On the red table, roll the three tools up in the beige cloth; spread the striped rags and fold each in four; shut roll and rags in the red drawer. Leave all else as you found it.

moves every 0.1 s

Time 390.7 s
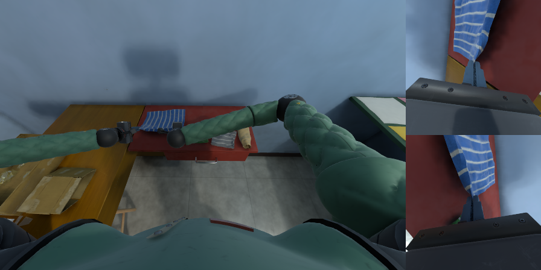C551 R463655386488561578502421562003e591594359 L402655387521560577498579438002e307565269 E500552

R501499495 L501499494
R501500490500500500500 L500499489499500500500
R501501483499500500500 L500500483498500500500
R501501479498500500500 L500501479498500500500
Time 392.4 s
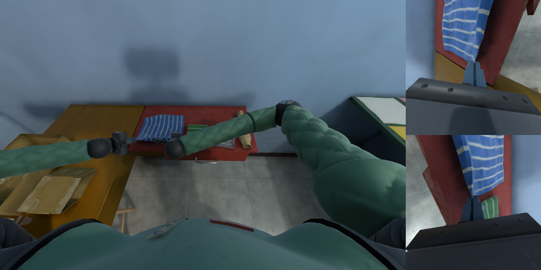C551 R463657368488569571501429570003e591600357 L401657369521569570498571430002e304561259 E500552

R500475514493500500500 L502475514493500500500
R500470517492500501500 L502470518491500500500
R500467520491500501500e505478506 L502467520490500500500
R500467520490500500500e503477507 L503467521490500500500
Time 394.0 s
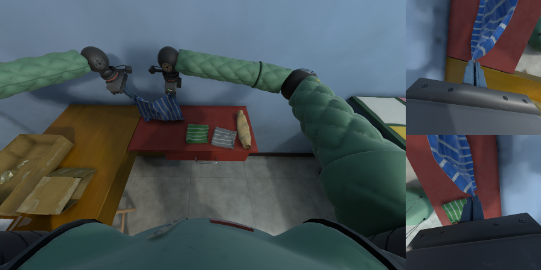C551 R460610405486596524502477597003e590571365 L406610406520596522497523403002e316547296 E500552

R498473527487500500500e479487506 L505472528487499500500
R497474527488500500500e475490506 L505475527487500501500
R498475528488500500500e471493506 L505475528487500501500
R498474527488500500500e469490506 L505475527488500500500
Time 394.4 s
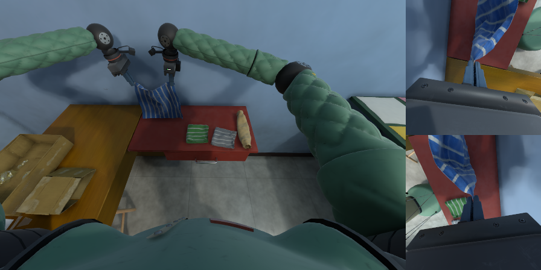C552 R458599417486599505502495600003e582565367 L408599418519598504497504400002e325542312 E500552

R499480522490500500500e474492504 L504479522490500500500
R499485515493500500500 L503485515493500501500
R501491507 L502491508
L502495502499500500500
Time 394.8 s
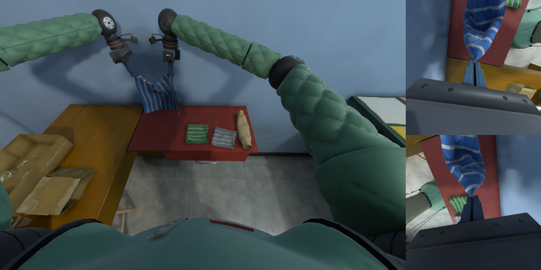C552 R458593424486599494502506600003e575561367 L409593425519598493497493400002e332539320 E500552

hold
hold
hold
hold
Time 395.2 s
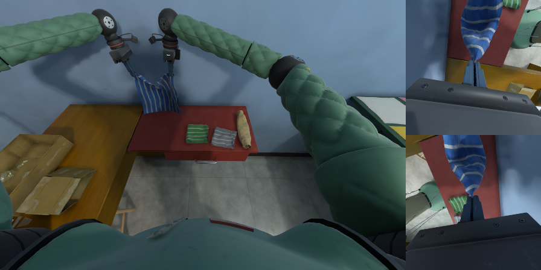C552 R458593424486599494502506600003e576561368 L409593425519598493497493400002e332539321 E500552

hold
hold
hold
hold
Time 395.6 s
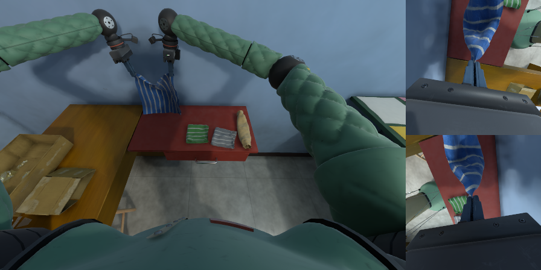C552 R458593424486599494502506600003e576561368 L409593425519598493497493400002e332539320 E500552

hold
hold
hold
R501498499499500500500
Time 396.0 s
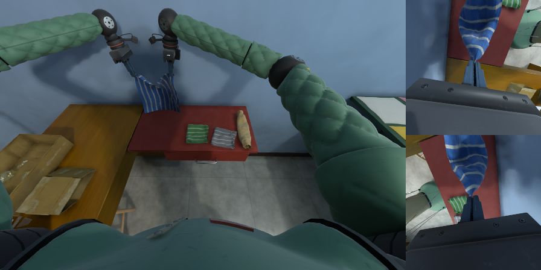C552 R458593424486599494502506600003e576561368 L409593425519598493497493400002e332539320 E500552

hold
hold
L500498499
R503499501502500501500 L499498501501500500500
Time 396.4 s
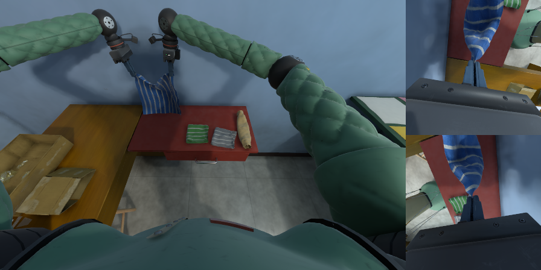C552 R458593424486599494502507600003e575561368 L409593425519598493497493400002e332539320 E500552

R505499503503500501500 L497498503503500500500
R508499506505500500500 L495498506505500500500
R509499508506500500500 L493499509506500500500
R510500510507500500500 L492500510507500500500
